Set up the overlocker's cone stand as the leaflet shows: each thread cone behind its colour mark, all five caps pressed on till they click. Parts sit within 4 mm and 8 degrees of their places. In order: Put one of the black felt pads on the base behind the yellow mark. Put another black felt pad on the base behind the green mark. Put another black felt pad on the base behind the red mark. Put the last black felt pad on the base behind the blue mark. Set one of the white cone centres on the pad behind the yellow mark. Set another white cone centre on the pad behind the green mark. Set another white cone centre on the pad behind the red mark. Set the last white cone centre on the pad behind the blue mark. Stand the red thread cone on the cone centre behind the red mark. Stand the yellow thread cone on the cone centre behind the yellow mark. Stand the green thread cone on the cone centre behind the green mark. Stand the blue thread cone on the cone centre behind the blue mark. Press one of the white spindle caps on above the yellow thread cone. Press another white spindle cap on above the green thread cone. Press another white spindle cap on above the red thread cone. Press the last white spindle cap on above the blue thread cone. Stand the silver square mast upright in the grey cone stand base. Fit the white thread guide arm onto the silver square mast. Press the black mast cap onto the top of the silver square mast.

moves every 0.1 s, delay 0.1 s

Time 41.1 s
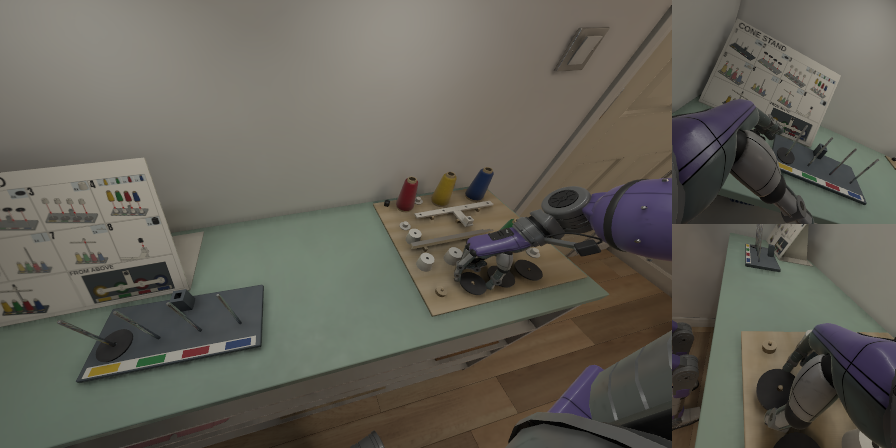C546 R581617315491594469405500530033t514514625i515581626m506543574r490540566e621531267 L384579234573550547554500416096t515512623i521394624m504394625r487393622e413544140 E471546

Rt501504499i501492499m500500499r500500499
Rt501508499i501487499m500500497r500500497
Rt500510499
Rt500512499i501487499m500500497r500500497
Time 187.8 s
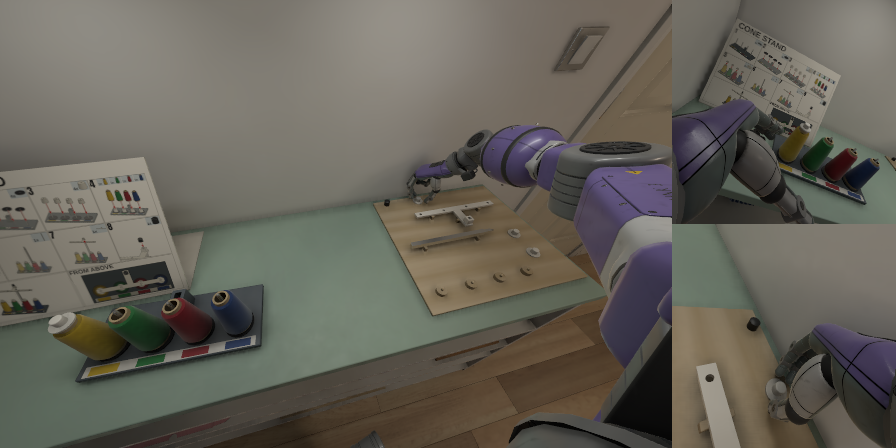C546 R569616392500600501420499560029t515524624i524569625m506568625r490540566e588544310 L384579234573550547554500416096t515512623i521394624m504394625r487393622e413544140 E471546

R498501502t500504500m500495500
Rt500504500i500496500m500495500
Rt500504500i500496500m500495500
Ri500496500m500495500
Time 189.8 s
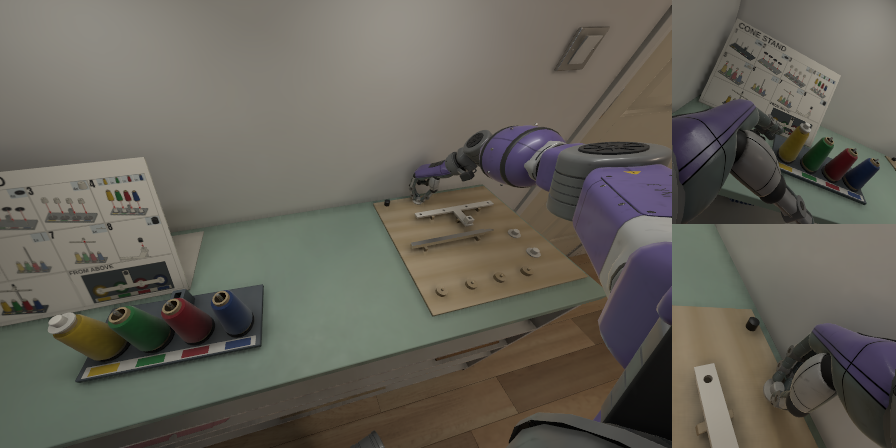C546 R569616392500600501420499560007t516534624i524559625m507554625r490541559e588544310 L384579234573550547554500416096t515512623i521394624m504394625r487393622e413544140 E471546

R499490501r500501499
R497480499
R484475490499498500500
R470477480498495499500r500501499e519480487
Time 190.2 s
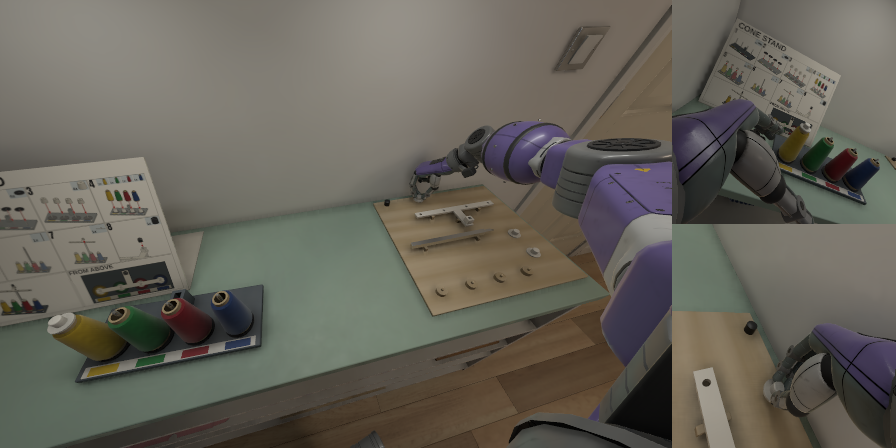C546 R569612392500600501420499560007t516534624i524559625m507554625r490542557e590542309 L384579234573550547554500416096t515512623i521394624m504394625r487393622e413544139 E471546

R461482473499494500500t500510497m499495498e518482488
R457486471499494500500t500512497
R455489469499493500500
R455489469500493501500t500512496
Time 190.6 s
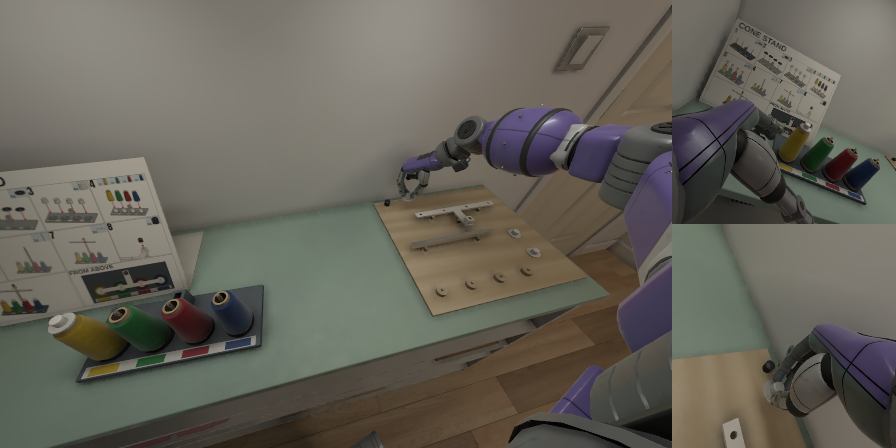C546 R553605382501600500416501554007t515534624i524559625m506554625r490543556e598535304 L384579234573550547554500416096t515512623i521394624m504394625r487393622e413544140 E471546

R457491470500493501500
R456491470500493500500
R454491469499493500500
R455491469499493501500e494495506
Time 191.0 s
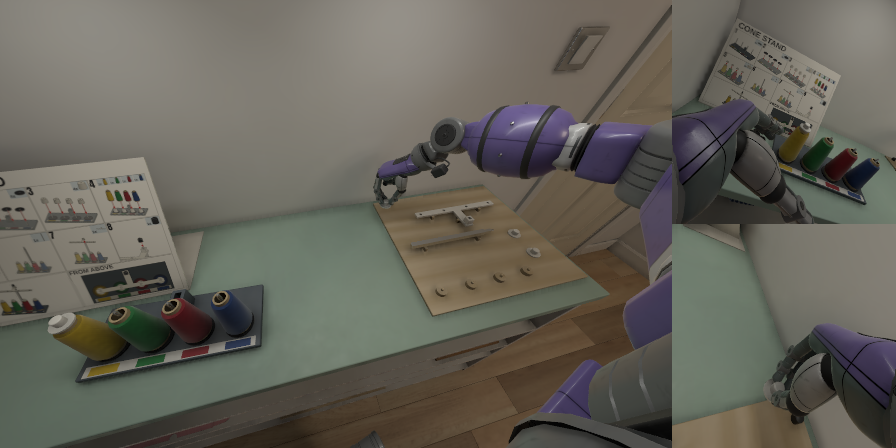C546 R534600368501600500411501545007t515535624i524559625m506554625r490543556e599534303 L384579234573550547554500416096t515512623i521394624m504394625r487393622e413544139 E471546

R456491469499493501500
R456490470500493500500
R455491469500493500500
R455491469499493500500
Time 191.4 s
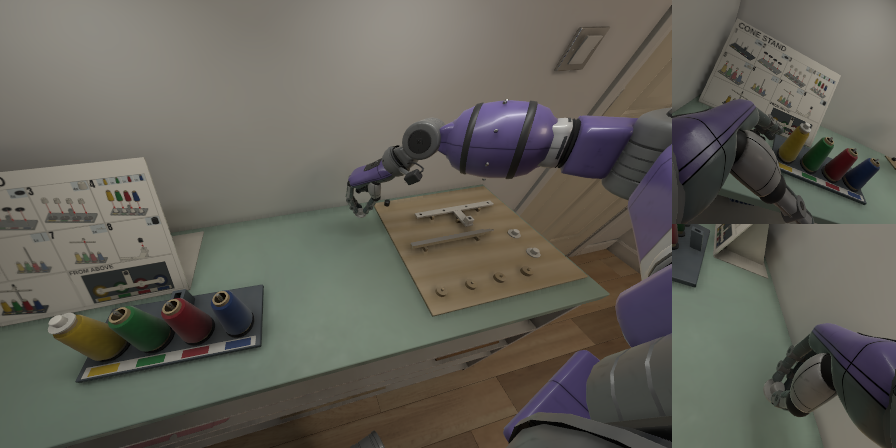C546 R515596355501600500406501535007t515535624i524559625m506554625r490543556e596532306 L384579234573550547554500416096t515512623i521394624m504394625r487393622e413544140 E471546

R456491470499493500500e480495515
R455491469500493501500t500509497m500495498e476495516
R456491470500493501500t500507498i499495498m500496498e474495516
R456491469500493500500
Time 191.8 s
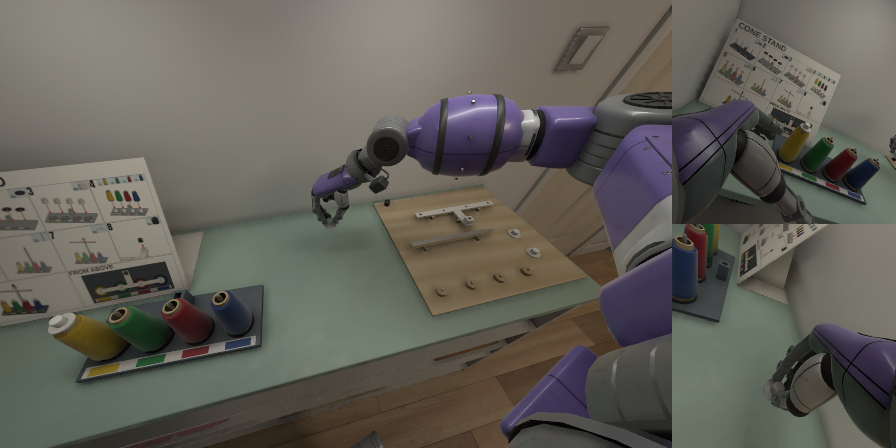C546 R495592342500600500403500525007t515535624i524559625m506554626r490543556e587531313 L384579234573550547554500416096t515512623i521394624m504394625r487393622e413544140 E471546

R455491469500493500500i499496499
R455491470500493501500
R455491470500493501500e460494514
R455491469500493500500
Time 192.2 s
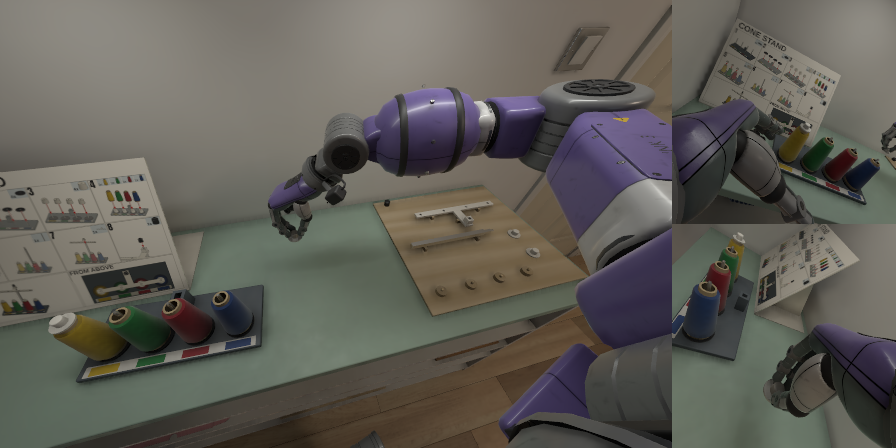C546 R476589329500600500401500515007t515534624i524559625m506554625r490543556e573530320 L384579234573550547554500416096t515512623i521394624m504394625r487393622e413544140 E471546

R456491470500494500500
R455491469500493500500
R456491469500493501500e453494504
R456491470500494501500e453493501
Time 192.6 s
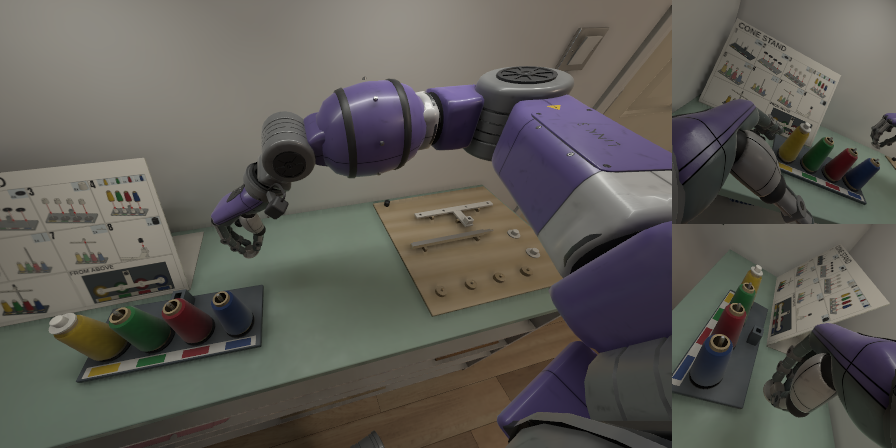C546 R456585316501600500400501505007t515534624i524559625m506554625r490543556e553528324 L384579234573550547554500416096t515512623i521394624m504394625r487393622e413544140 E471546

R455490470500493500500e452494498
R456491470500493500500e451495494
R455492469500493501500
R456494470500493501500t500509497i499495498
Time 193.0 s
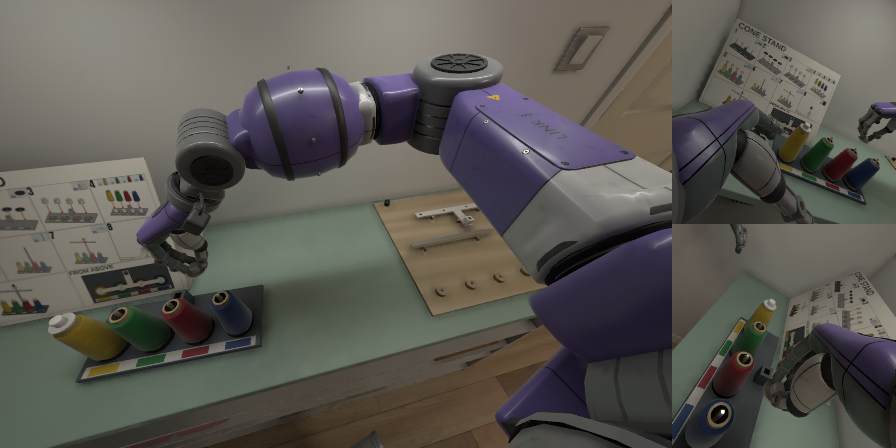C546 R436581302501600500400501495007t515534624i524559625m506554625r490543556e532525323 L384579234573550547554500416096t515512623i521394624m504394625r487393622e413544140 E471546

R456496470500493501500t500510497i499494498
R458500471500494500500t500512496m500495498e455502482
R468506478500496501500e467503485
R480510486500497501500
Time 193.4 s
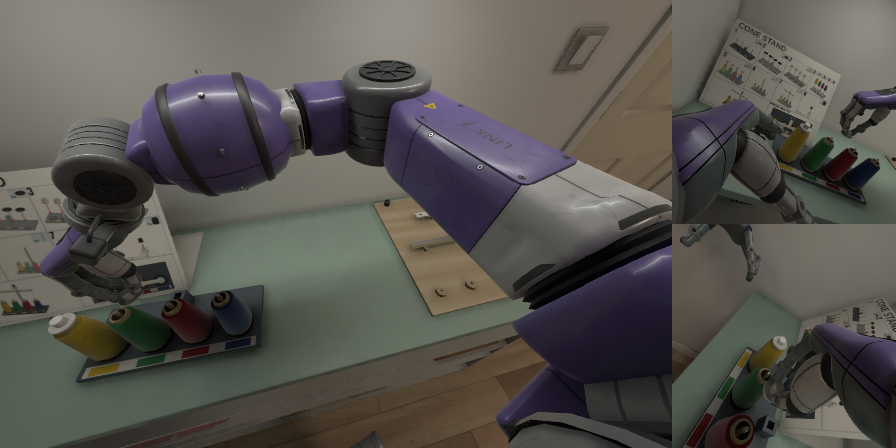C546 R419579291501600500401501486007t515534624i524558625m506554625r490543556e512525317 L384579234573550547554500416096t515512623i521394624m504394625r487393622e413544140 E471546

R492507494
R498502499t500507498i499495498m499496498
hold
hold
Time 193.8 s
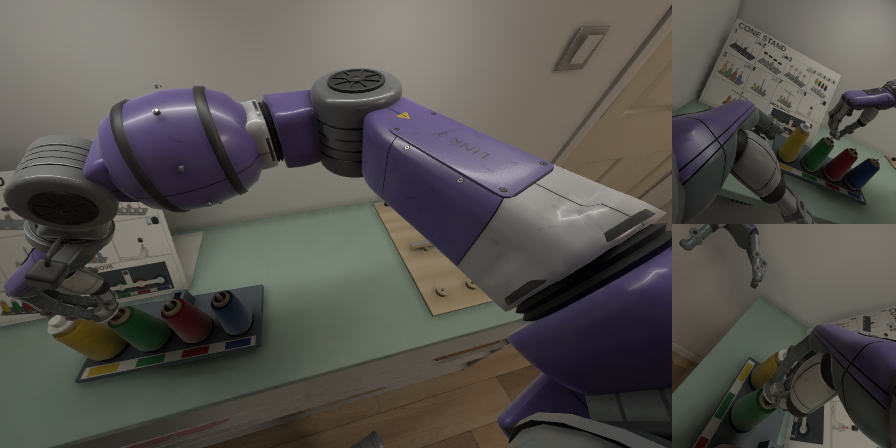C546 R412582286500600500402500482007t515534624i524559625m506555626r490543556e506527314 L384579234573550547554500416096t515512623i521394624m504394625r487393622e413544139 E471546

Rt500508498
R501500501501500502500
R502500502503500504500
R502500502503500504500
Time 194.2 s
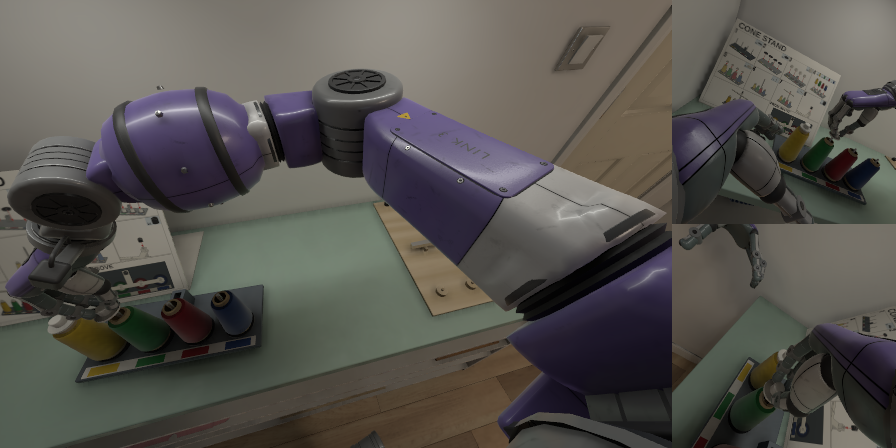C546 R412582286499600500402499482007t514534624i524558625m506554625r490543556e507527315 L384579234573550547554500416096t515512623i521394624m504394625r487393622e413544139 E471546

R501500502503500503500
R500502501
R500504500
R500505500
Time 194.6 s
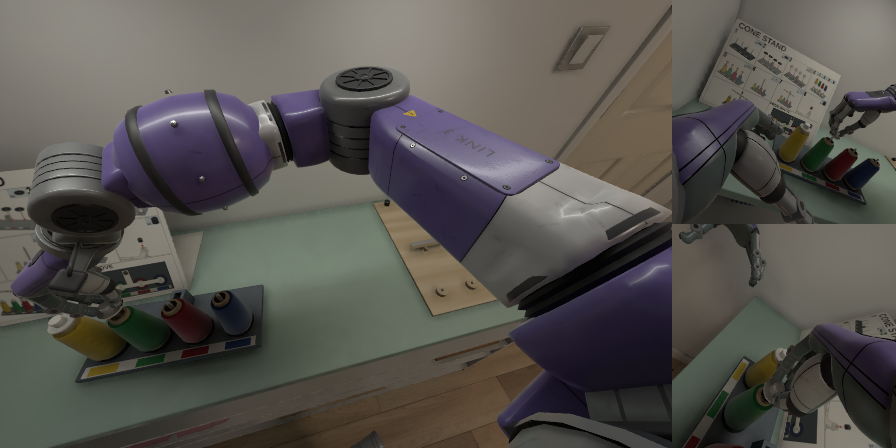C546 R412582287495600504402496482007t514534624i524558625m506554625r490543556e508527315 L384579234573550547554500416096t515512623i521394624m504394625r487393622e413544139 E471546

R500506500
R500506500
R500506500
R500506500
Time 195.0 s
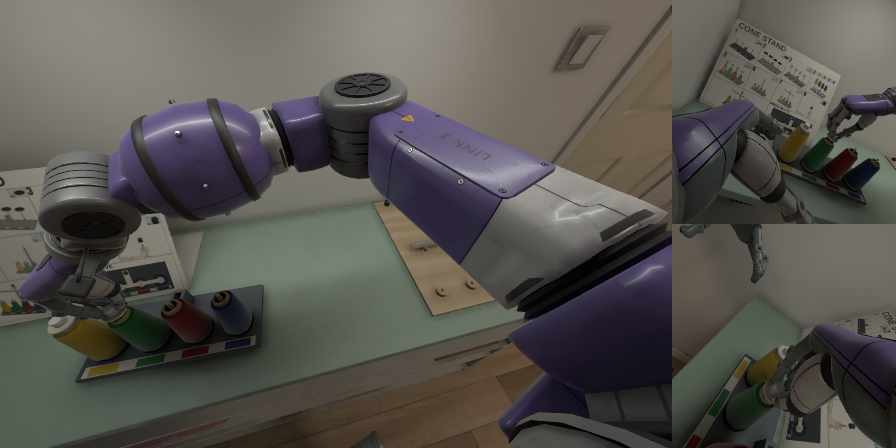C546 R412584287495600504402496482007t514534624i524558625m506554625r490543556e508528315 L384579234573550547554500416096t515512623i521394624m504394625r487393622e413544139 E471546

R500506500
R500505500500500501500
R500507500t501510497
R500508501t502512497i498495499
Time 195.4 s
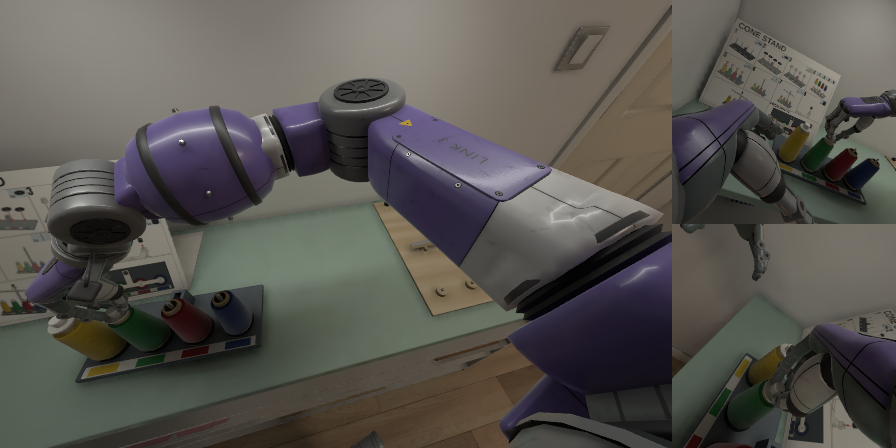C546 R412586287494600504402495482007t514534624i524558625m506554625r490543556e508529316 L384579234573550547554500416096t515512623i521394624m504394625r487393622e413544140 E471546

Rt502513496m500496498
hold
Ri499495498m500496499
hold
R500506501t501507498i499497499m500498499
R500505501t500501500i500499500m500500499
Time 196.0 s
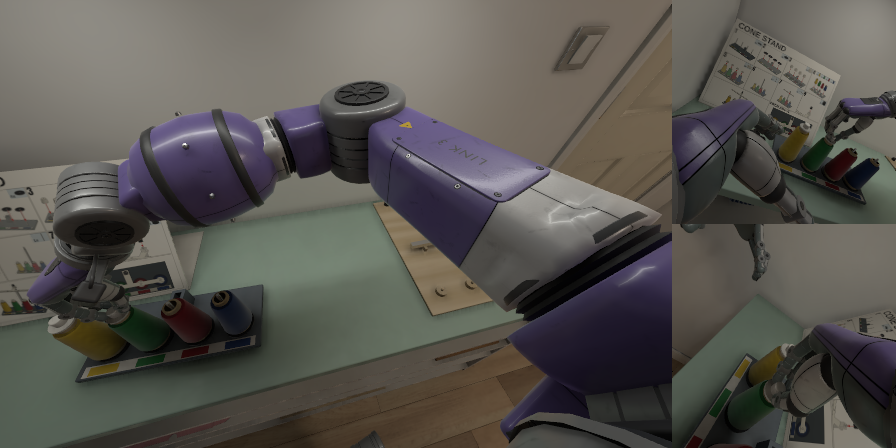C546 R412587287494600504402494482007t514533624i524558625m506554625r490543556e508530316 L384579234573550547554500416096t515512623i521394624m504394625r487393622e413544140 E471546

R500504501t500499500i500501500m500501500
R501503501t500498500i500502500m500502500
R501502501t500498500i500503500m500503500
R500501501t500497500i500503500m500503500
R500495500t500491500i500509501m500512500r500499503
R500483500t501484500i500515501m500515500r500498506
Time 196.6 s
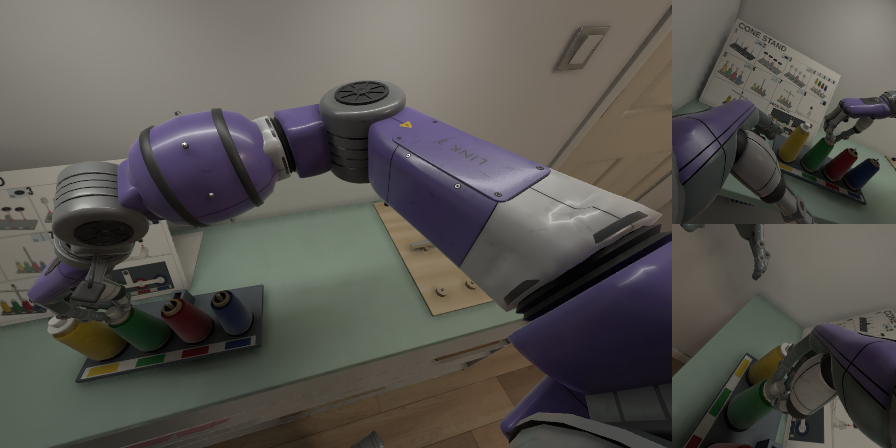C546 R412586287494600504402495482014t514531624i524561625m506558625r490543556e508530316 L384579234573550547554500416096t515512623i521394624m504394625r487393622e413544139 E471546

R508476503500501500500t501490500i500510500r500497507e507484503
R525479510500503500500t501497500i500504500m500506500r500499506e523482510
R539488515500504499500r500500504e537487515
R548496519499505499500e545495516
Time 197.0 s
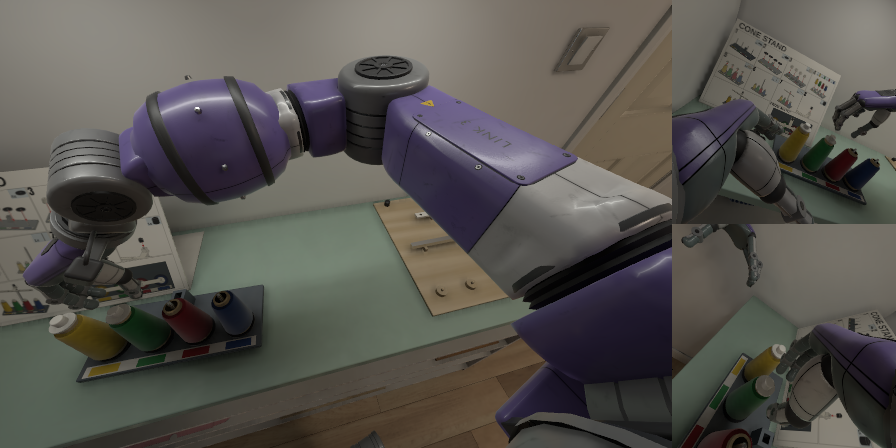C546 R419578290494600505401495485038t515520624i524573625m506572625r490540564e513524318 L384579234573550547554500416096t515512623i521394624m504394625r487393622e413544140 E471546

R550502519499505499500t500501500e549499514
R552506520500506499500r500500501e552500511
R551507520500506499500e552502507
R551507520499506499500e553503503
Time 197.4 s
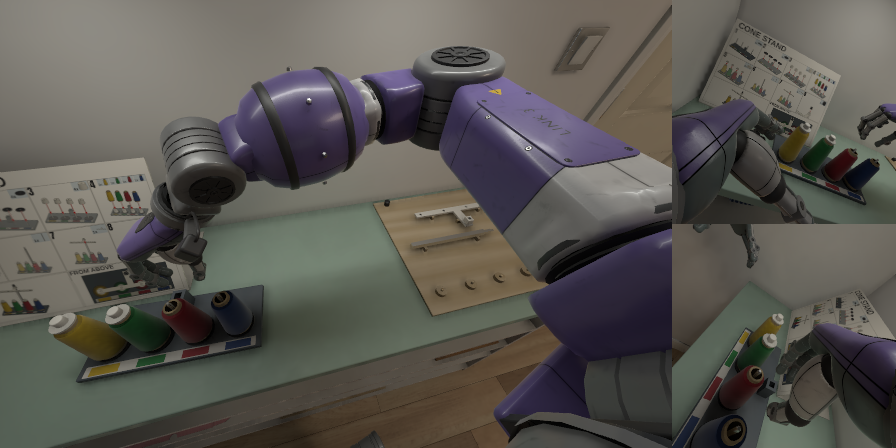C546 R441579298495600505400495493037t515521624i524573625m506572625r490541566e534523324 L384579234573550547554500416096t515512623i521394624m504394625r487393622e413544140 E471546

R552507520499506499500
R551507519499505499500
R552508520499505499500
R551507519500505499500
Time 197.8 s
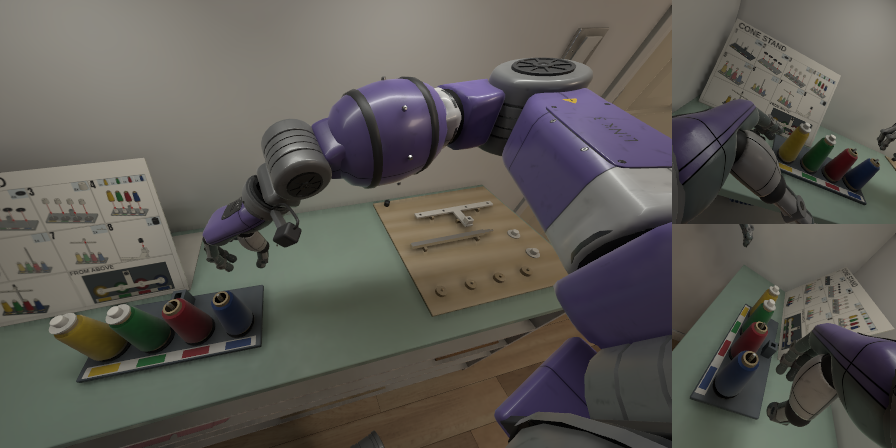C546 R463582306496600504400496502036t515521624i524573625m506572625r490541566e559526323 L384579234573550547554500416096t515512623i521394624m504394625r487393622e413544140 E471546

R551506519500506499500e553502481
R552507519499506499500e554502476
R551507518499506499500e551505472
R552507518499506499500e549505468
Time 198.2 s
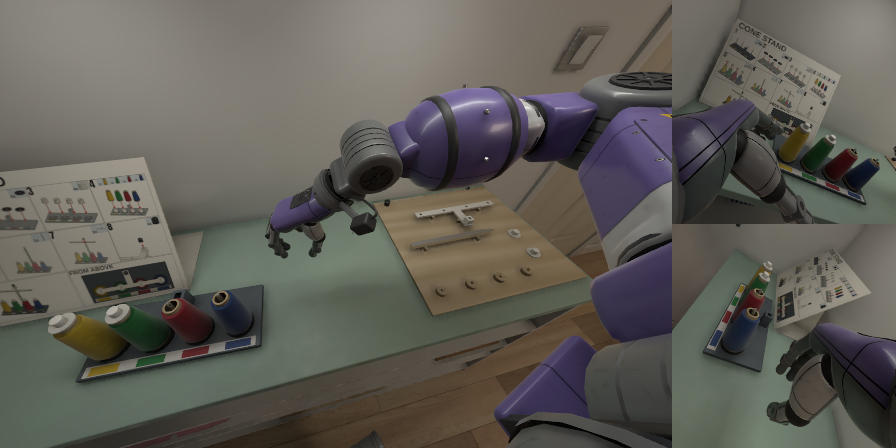C546 R483584313496600504401496509036t515521624i524573625m506572625r490541566e583527315 L384579234573550547554500416096t515512623i521394624m504394625r487393622e413544140 E471546

R552507517500506499500
R553507516500506499500
R553506515499505499500
R553507514499505499500
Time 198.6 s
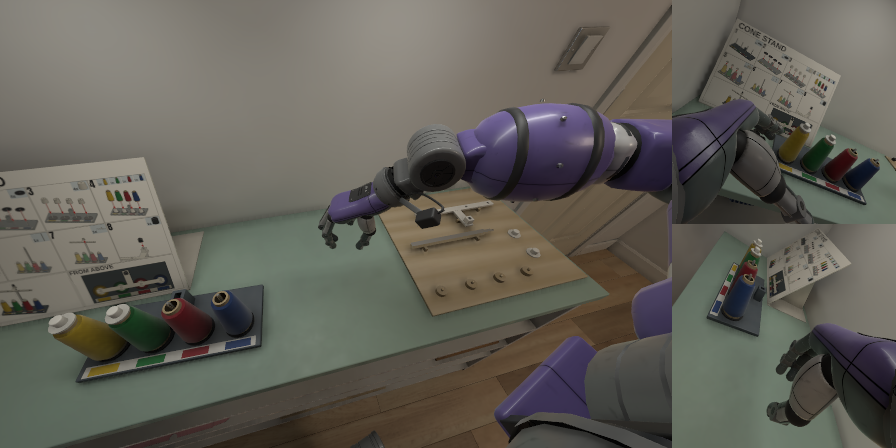C546 R509588321497600503402497519036t515521624i524573625m506572625r490541566e603530299 L384579234573550547554500416096t515512623i521394624m504394625r487393622e413544140 E471546

R553507513500506499500
R553507512500506499500
R553506512499506499500e518504462
R554507512499506499500e515505464
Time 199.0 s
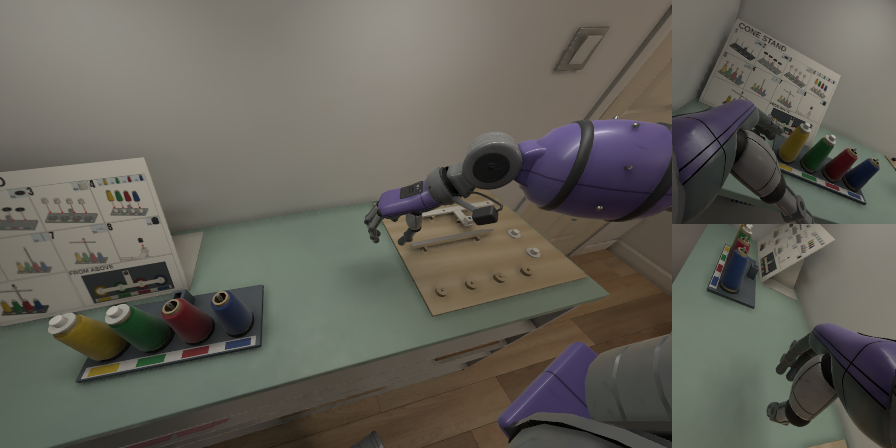C546 R529590326498600503404497526036t515521624i524573625m506572625r490541566e615532281 L384579234573550547554500416096t515512623i521394624m504394625r487393622e413544140 E471546

R553507510499506499500e513505466
R554506509500506499500e511505468
R554506508500505499500e507504473
R555507507499506499500e506504475
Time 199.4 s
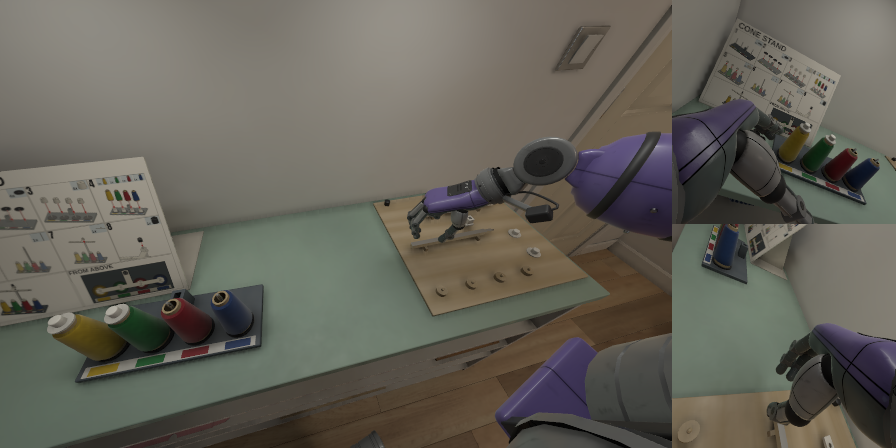C546 R555593331499600502407498536036t515521624i524573625m506572625r490541566e621534266 L384579234573550547554500416096t515512623i521394624m504394625r487393622e413544139 E471546

R554507507499506499500e503506479
R555507506499506499500
R555507506500506499500
R555507506500506499500
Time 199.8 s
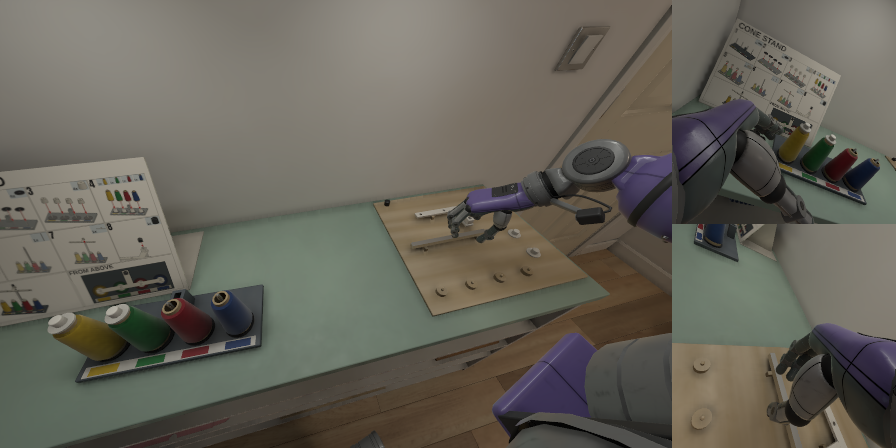C546 R579596333499600501410499544036t515521624i524573625m506572625r490541566e623536256 L384579234573550547554500416096t515512623i521394624m504394625r487393622e413544139 E471546

R554507506499506500500
R555507507499506500500e499506500
R554507507500505499500e499506505
R553509506500505499500e498505507
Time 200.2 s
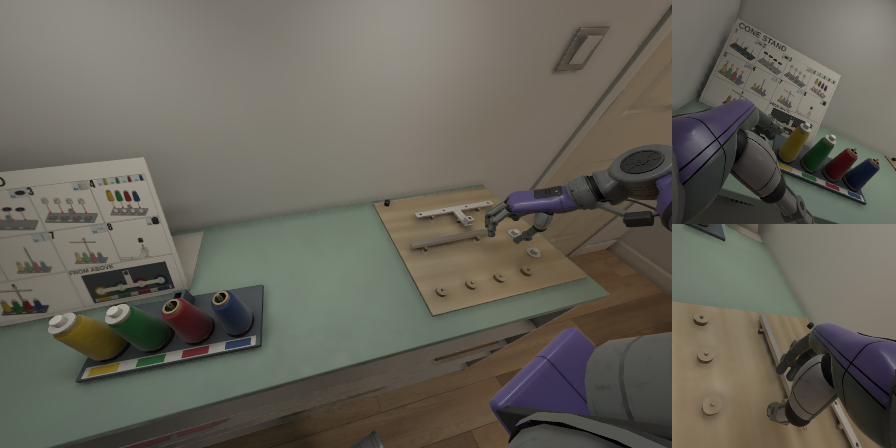C546 R603599336499600501414499552036t515521624i524573625m506572625r490541566e623538254 L384579234573550547554500416096t515512623i521394624m504394625r487393622e413544140 E471546

R552511506499506499500e498503514
R552514506499506499500e497503520
R546516505499505499500e495506521
R531516504500503499500
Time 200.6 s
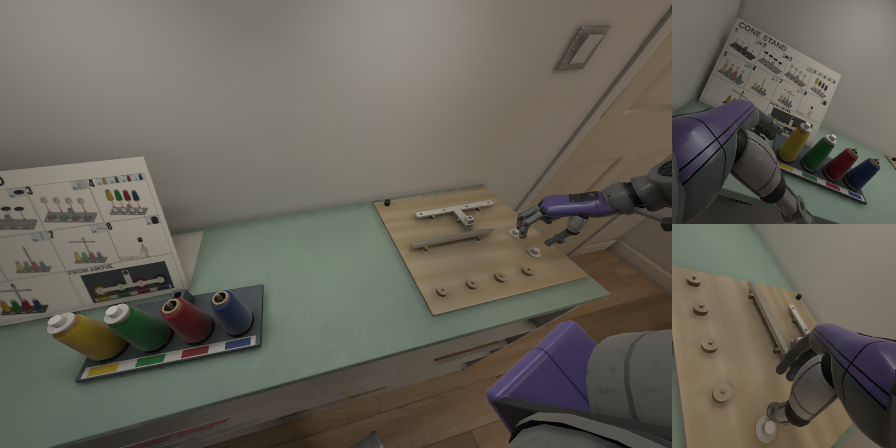C546 R626604338499600500419499558036t515521624i524573625m506572625r490541566e622540260 L384579234573550547554500416096t515512623i521394624m504394625r487393622e413544139 E471546

R517514502500502499500
R507507501
hold
hold
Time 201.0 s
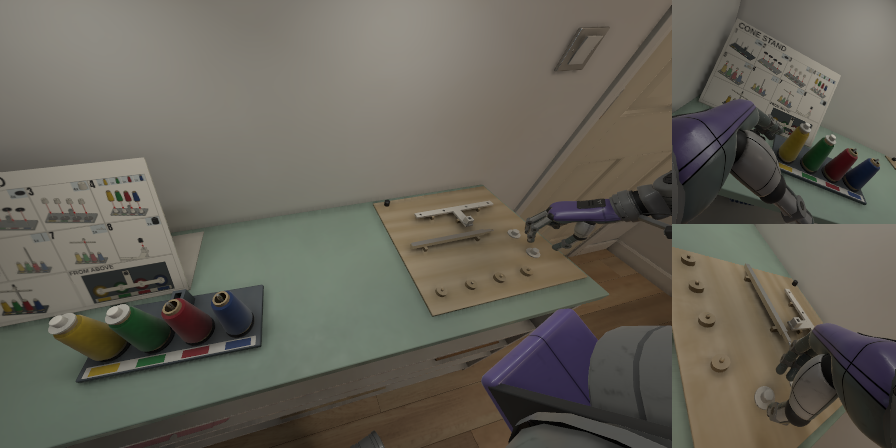C546 R632609339499600500420500560036t515521624i524573625m506572625r490541566e620542265 L384579234573550547554500416096t515512623i521394624m504394625r487393622e413544139 E471546

R499509499t500502500i500498500m500498500
R499517499t500505500i500495500m500496500
R499518500i500495500m500496500
R500515500t500504500i500495500m500496500
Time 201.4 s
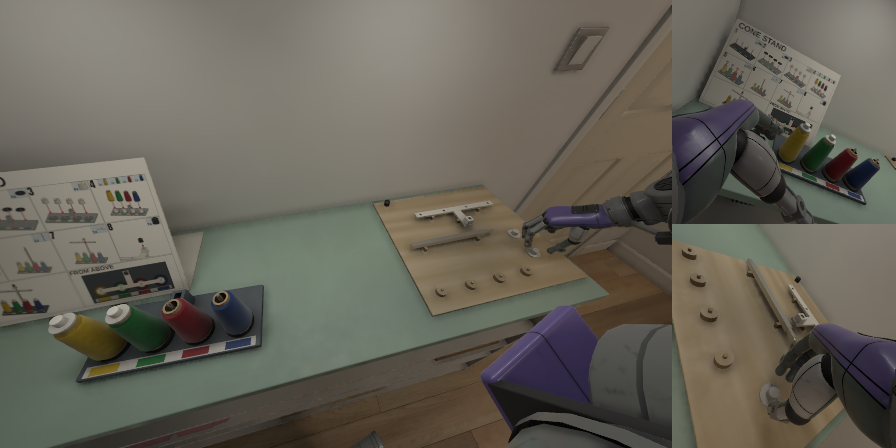C546 R632614338500600500420500560030t515524624i524569625m506570625r490541566e620543266 L384579234573550547554500416096t515512623i521394624m504394625r487393622e413544140 E471546

R500509500t500503500i500495500m500496500
Rt500503500i500495500m500496500
Rt500504500i500494500m500496500
Rt500504500i500494500m500496500
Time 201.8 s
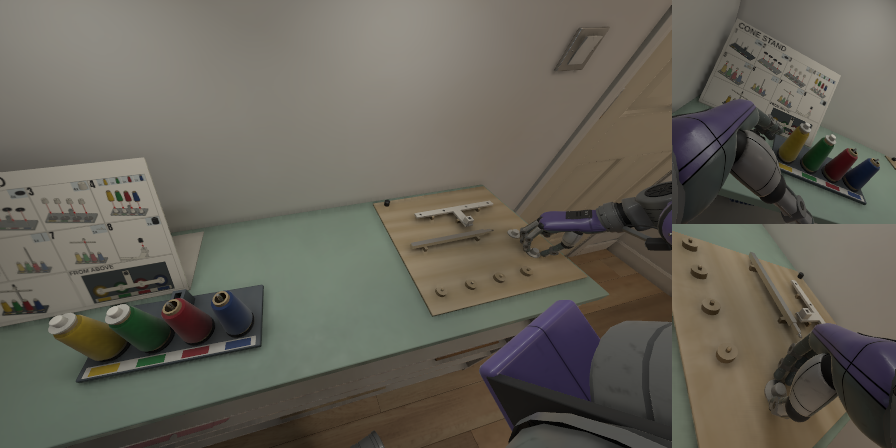C546 R632617338500600500420500560021t515528624i524563626m506565625r490541566e619545267 L384579234573550547554500416096t515512623i521394624m504394625r487393622e413544140 E471546

Rt500504500i500494500m500496500
Rt500504500i500494500m500496500
Rt500504500i500494500m500496500
Rt500499500i499499499m500496500
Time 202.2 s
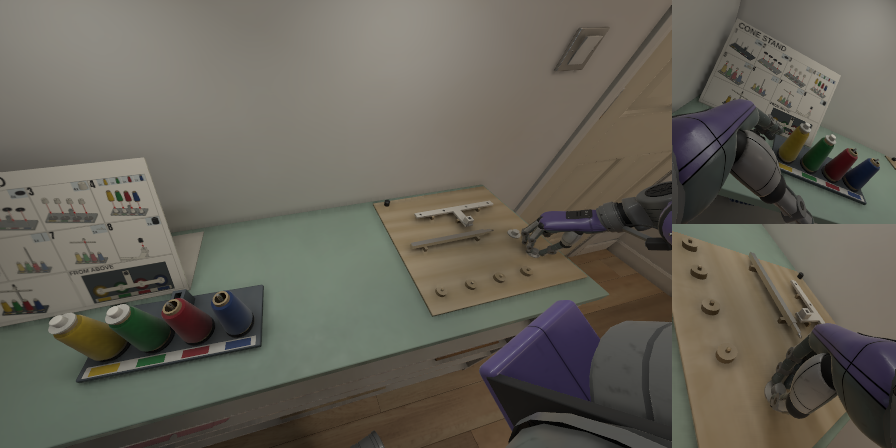C546 R632617338500600500420500560011t515532625i524557626m506560625r490541566e619545267 L384579234573550547554500416096t515512623i521394624m504394625r487393622e413544140 E471546

Ri499500499m500496500
Rm500495500
R500499500m500498500
R500490499t500507498i500497499m500500499
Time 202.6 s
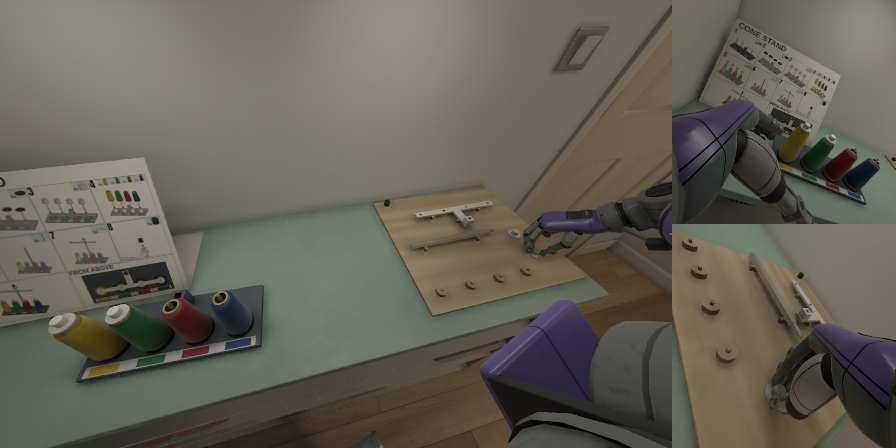C546 R632617338500600500420500560011t515530625i524557625m506555626r490541566e619545267 L384579234573550547554500416096t515512623i521394624m504394625r487393622e413544140 E471546

R498482499t500512497i499495498m500498498r500500497
R482478498500498500500t500510498i499496499
R465478497500497499500t501509498i499495498m500496498r500500497
R453482495500496499500r500500497
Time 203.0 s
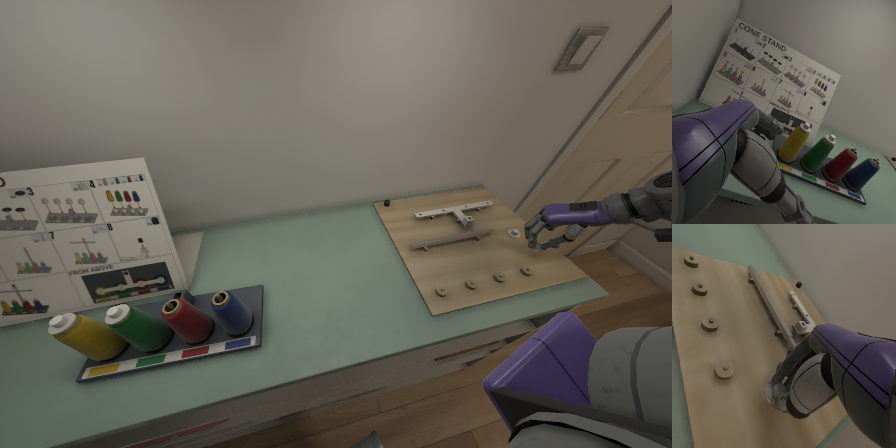C546 R629610338500600500420500559008t515533624i524556625m506556625r490541564e621542263 L384579234573550547554500416096t515512623i521394624m504394625r487393622e413544140 E471546

R448486495500495501500t502510497i499494498m500495498
R445489495500495501500t502512497r500500497
R445491495500495501500i498493498r500500497
R445492494500495501500t501512496m500495497
